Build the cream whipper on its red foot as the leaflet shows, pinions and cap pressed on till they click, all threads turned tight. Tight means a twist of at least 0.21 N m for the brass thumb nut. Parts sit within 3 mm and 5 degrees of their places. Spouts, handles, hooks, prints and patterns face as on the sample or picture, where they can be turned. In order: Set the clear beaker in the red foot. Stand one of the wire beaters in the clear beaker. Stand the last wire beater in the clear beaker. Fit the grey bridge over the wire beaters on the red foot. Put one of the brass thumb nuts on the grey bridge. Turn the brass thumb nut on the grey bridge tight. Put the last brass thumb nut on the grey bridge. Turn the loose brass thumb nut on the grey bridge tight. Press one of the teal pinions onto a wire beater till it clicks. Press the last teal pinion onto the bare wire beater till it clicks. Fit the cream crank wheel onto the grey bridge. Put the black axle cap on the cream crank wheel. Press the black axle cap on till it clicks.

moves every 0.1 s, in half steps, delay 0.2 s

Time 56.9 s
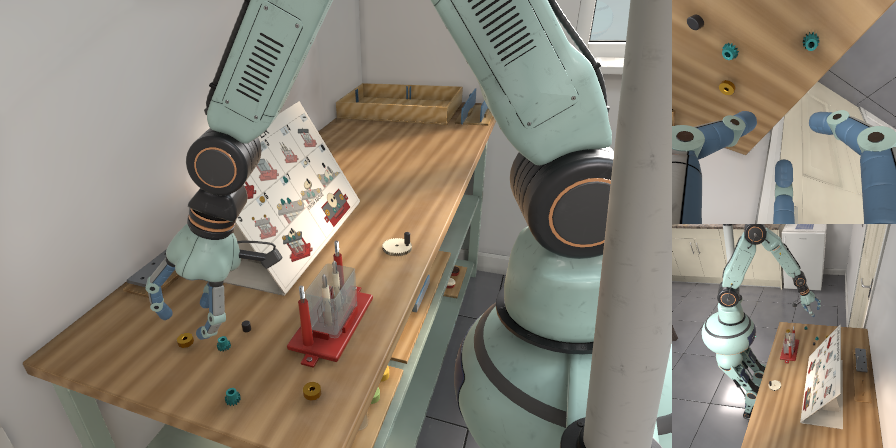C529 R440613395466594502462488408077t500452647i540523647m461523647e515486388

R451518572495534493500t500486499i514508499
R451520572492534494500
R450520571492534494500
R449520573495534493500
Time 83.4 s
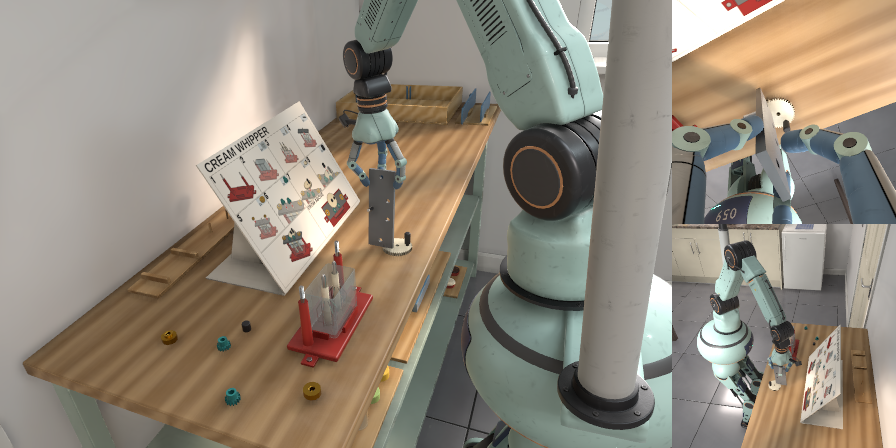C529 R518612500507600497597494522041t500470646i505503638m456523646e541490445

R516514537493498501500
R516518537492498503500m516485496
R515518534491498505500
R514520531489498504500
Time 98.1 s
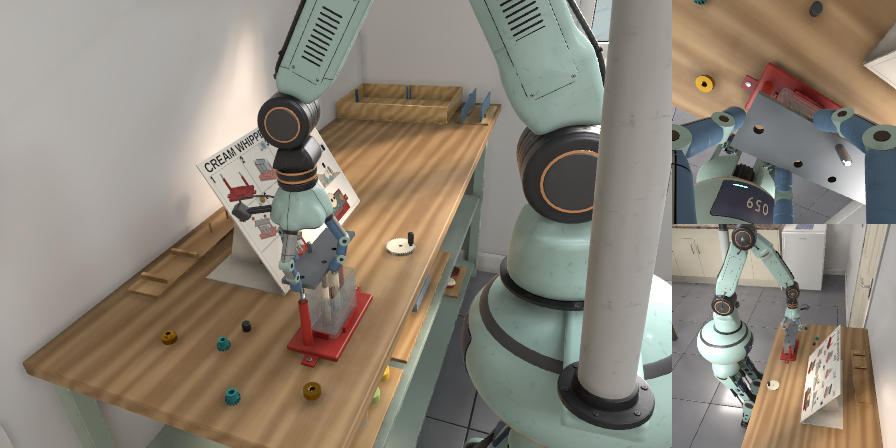C529 R482614419501600500538500592066t500454646i533518646m466519646e531481409

R497508496t501508499
R500510500i476495492
R502510501t501507499
R500510500t501507499
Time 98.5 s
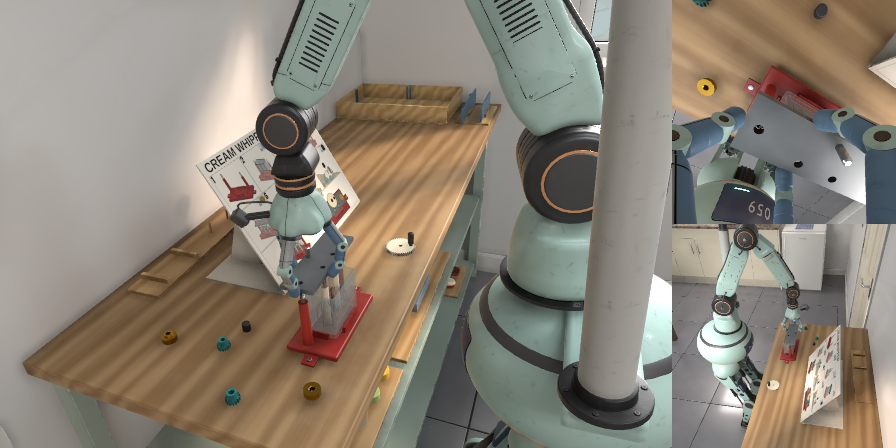C529 R482617418501600500538500592067t500454646i534519646m466520646e529482409

R500510500t501507499i476494492
R500510500t501507499
R500510500t501507499
R500510500t501507499
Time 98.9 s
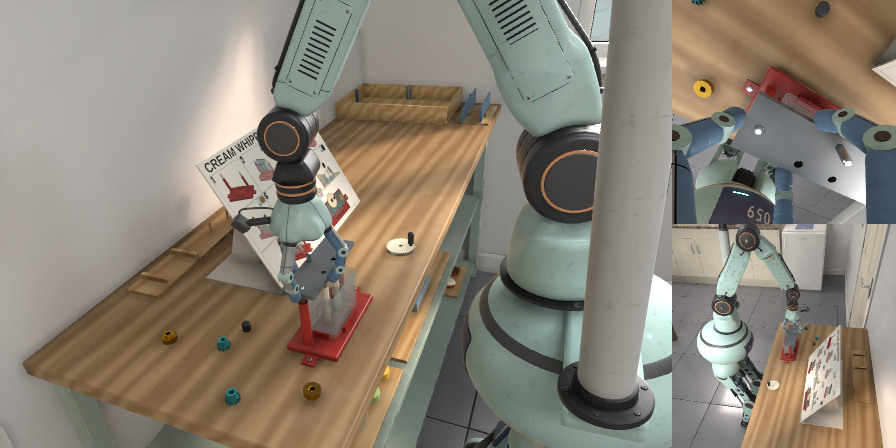C529 R482619418501600500538500592067t500454646i533519646m466520646e527483409

R500510500t501507499m524494493
R500510500t501507499
R500510500t501507499
R502510501t501507499i475494492
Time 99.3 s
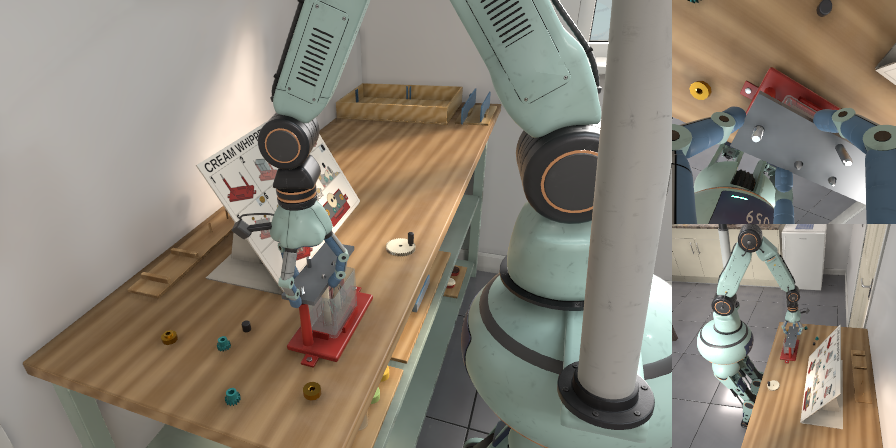C529 R482621418501600500538500592067t500454646i533519646m466520646e525485410

R502510501t501506499
R500508500t501506499i476495492
Rt501506499
Rt501506499
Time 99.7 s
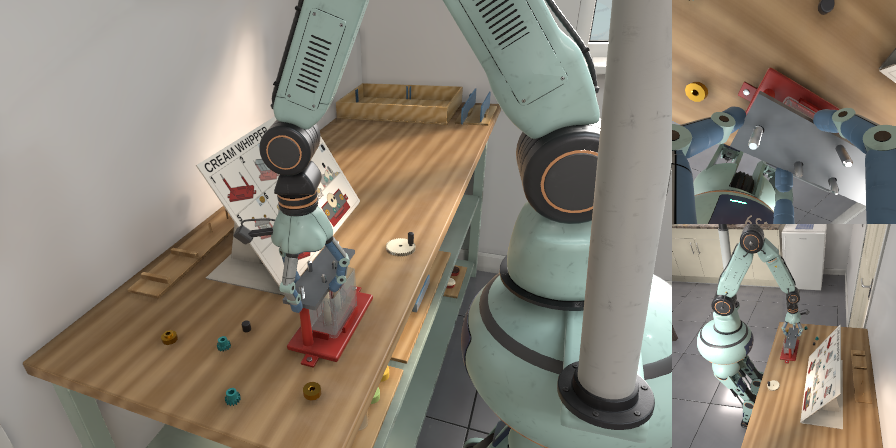C529 R482623418501600500538500592067t500455646i533519646m465520646e523485410

Rt501506500
Rt501505500i480492494m520492494
R500502500t500502500i490498498m510498498
R500500500t500500499i500501500m500501500
R500486500t500498500i502502500m498502500
R500470500t500496500i503503500m497502500
R500460500t500487500i514509500m487508500
R500460500t500488500i516509500m485508500
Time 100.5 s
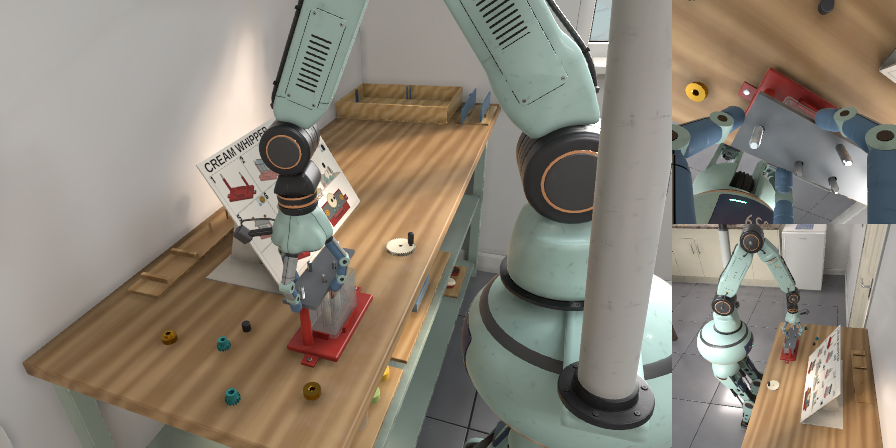C529 R482621418501600500538500592071t500453646i535520646m463521646e526484409

R500472500t500493500i512507500m489506500
Rm495503500
hold
hold
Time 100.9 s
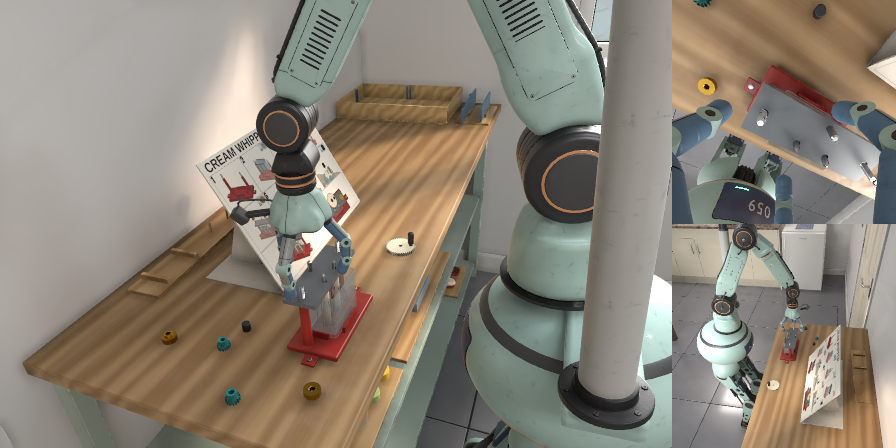C529 R482614418501600500538500592100t500441646i550529647m450529647e531481408

R488496503500496500500t500505501i498499500m502499500
R474492503500492500500t500515501i489494500m510494500
R470494503500482500500t500513500
R467496504500474500500i489494500m510494500
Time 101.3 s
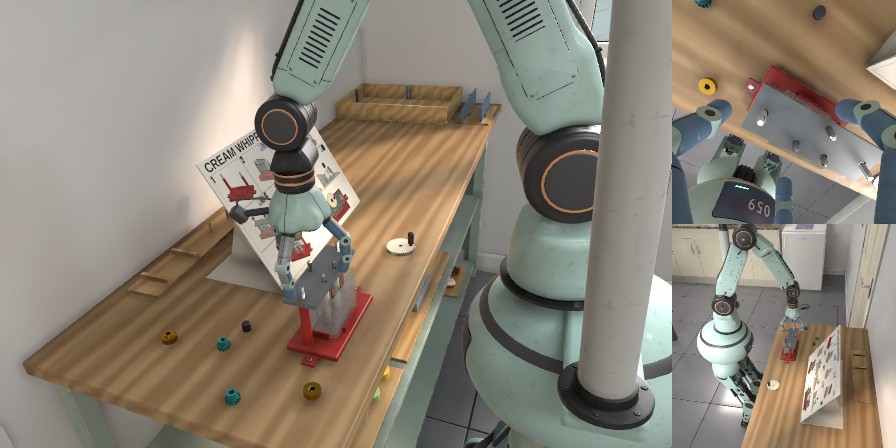C529 R480614419501600500537500593098t500444647i550529646m450529647e530482409

R469500505500468500500t500508500i490494500m510494500
R471502504500464500500t500509500i491495500m510494500
R476502504500462500500t500505499i495497499m506497499
R479502503500462500500t500504500i497498500m504498500
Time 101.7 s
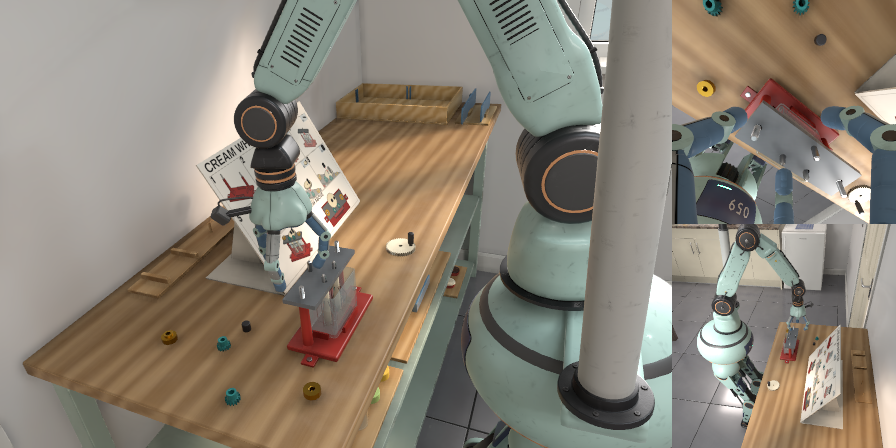C529 R473613419501600500517500599068t500458647i536521647m463521647e526484409

R479502503500462500500t500505499i494496499m506496499
R479504503499464502500t500511497i486492496m514492496
R479504501499464502500t500503499i496498499m505497499
R479504503500464500500t500496501i504503501m496503501
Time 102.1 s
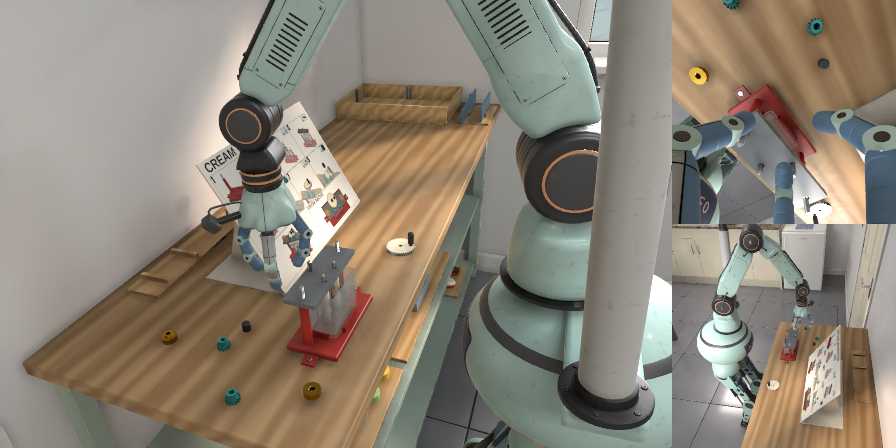C529 R468614420501600500488500599053t500465646i530517646m470517646e523486410

R479506503500464500500t500494502
R479506503500464500500
R479506501500462500500i502501501
R479508501500464500500
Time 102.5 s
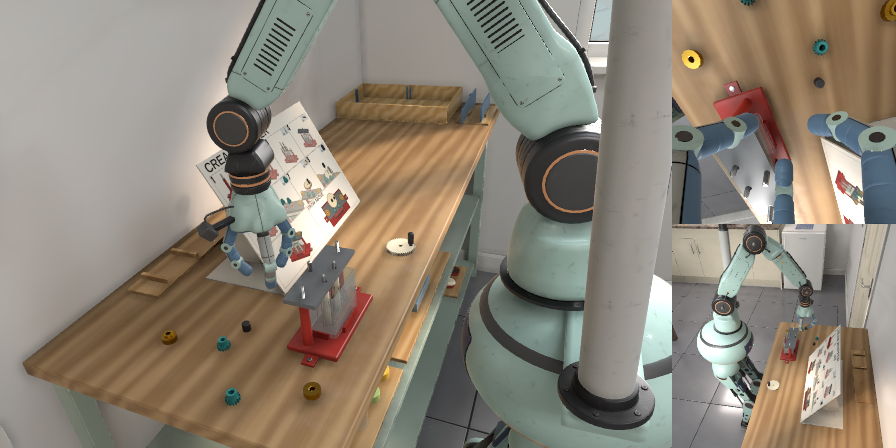C529 R464615421501600500462500592054t500465646i530518646m470517646e520488410

R479508501500464500500
R480508504500464500500
R480508504500462500500
R480508504500462500500
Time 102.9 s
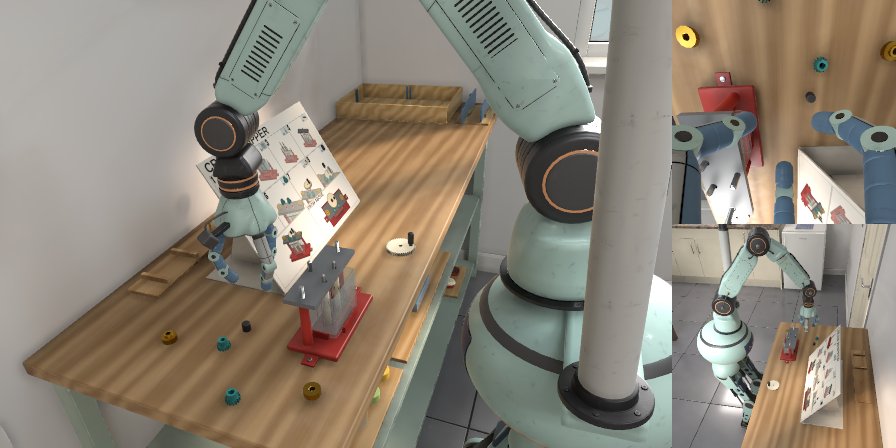C529 R459616421501600500438501578056t500464646i531518647m469518646e516490411

R481510502500464500500
R481510502500464500500
R479508501499464502500
R481508502499464502500
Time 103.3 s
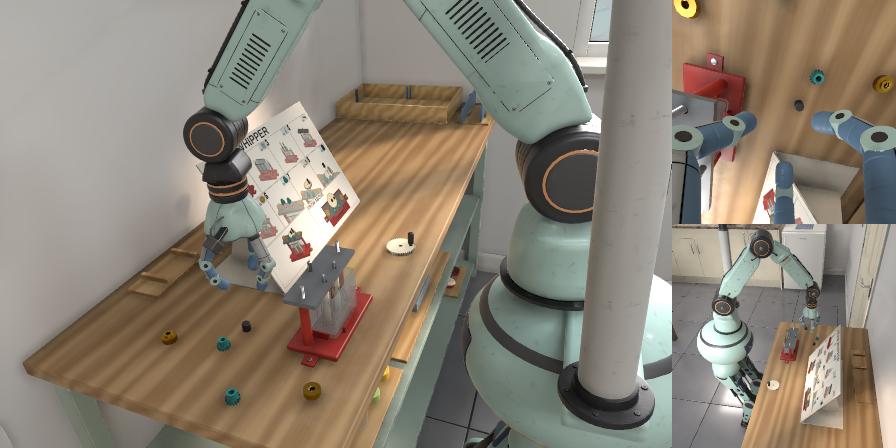C529 R455618422501600500418501558056t500464646i531518647m469518646e512493411

R480510504500464500500
R481510502500464500500
R479510501500462500500
R481510502500462500500
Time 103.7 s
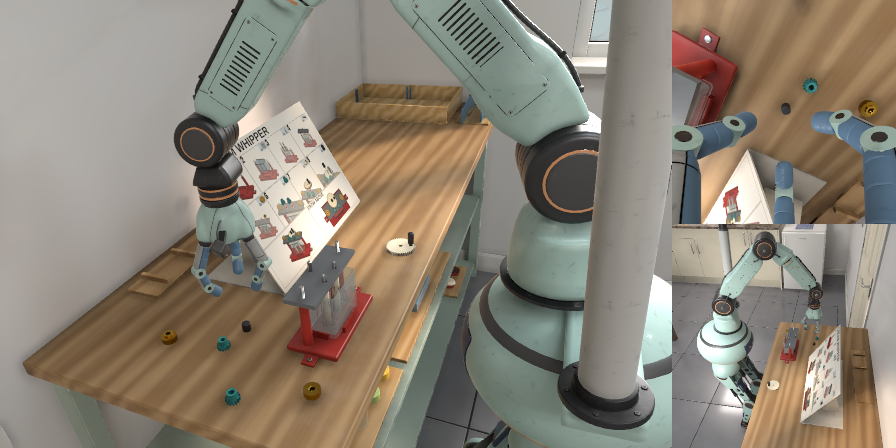C529 R451620422501600500406501533056t500464646i531518647m469518646e509496412

R480510504500464500500
R480510504500464500500
R481510502500464500500
R482510500500464500500
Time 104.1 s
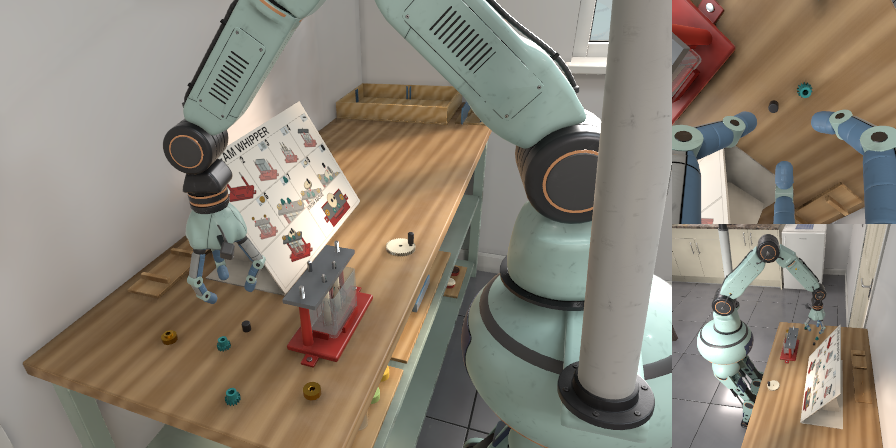C529 R446622423501600500400501505056t500464646i531518647m469518646e506499412

R481510502500462500500
R480510504500464500500
R480510504500464500500
R481510502499464502500
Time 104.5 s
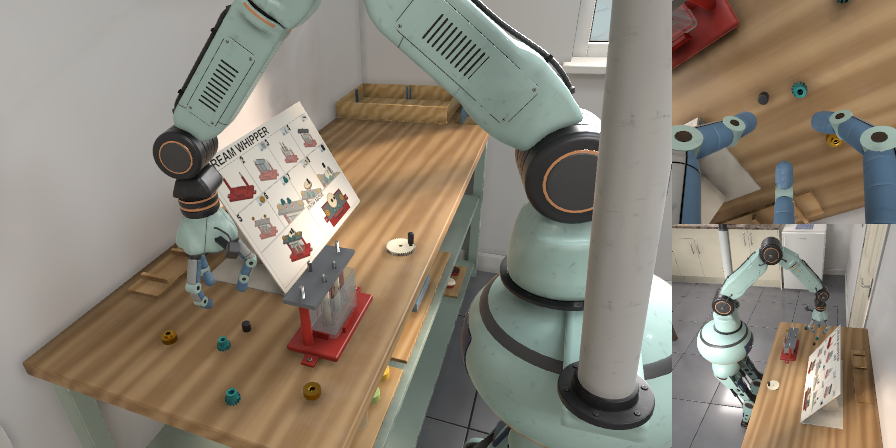C529 R442625423501600500403501477056t500464646i531518647m469518646e503502413

R481510502499462502500
R481510502500462500500
R481510502500464500500
R481510502500464500500
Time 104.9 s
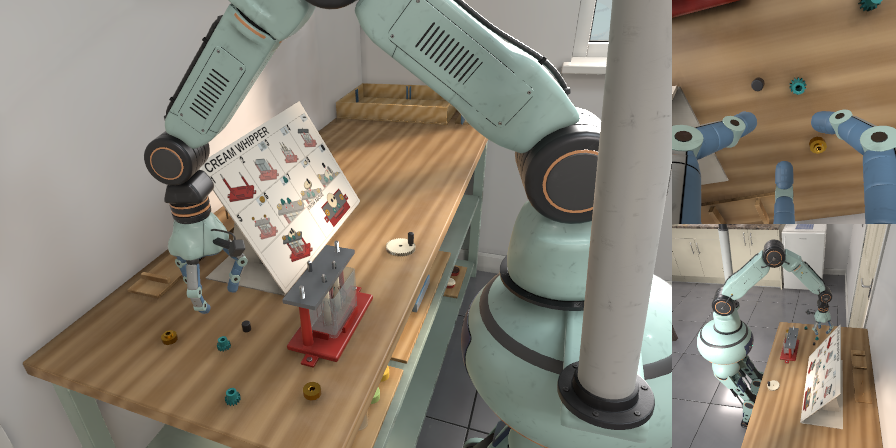C529 R438627424501600500413501451056t500464646i531518647m469518646e500506413

R479510503500464500500
R479510503500464500500
R481510502500464500500
R481510502500462500500
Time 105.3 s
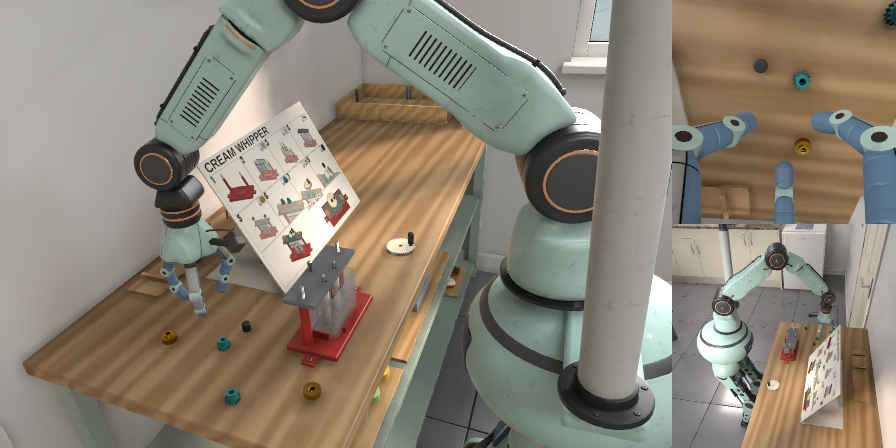C529 R434629424501600500429501429056t500464646i531518647m469518646e497509413

R481510502500462500500
R480508504499464502500
R480508504499464502500
R481508502500464500500
